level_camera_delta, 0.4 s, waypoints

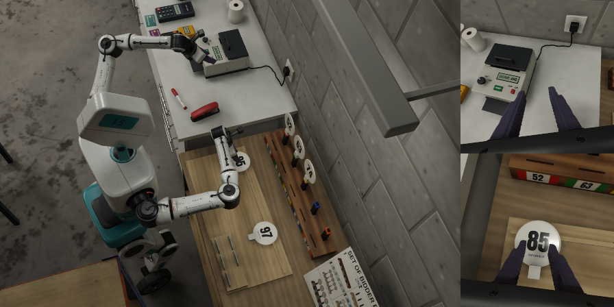R 108 1982 1067, 33 94 10, 30 0 -95, 42. L -25 1699 1416, 48 79 39, 62 0 -78, 44. Base. Camera 2058, 4 88 48, 100 -4 0

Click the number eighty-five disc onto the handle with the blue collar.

R455512482488500537500 L500500500 B500500500
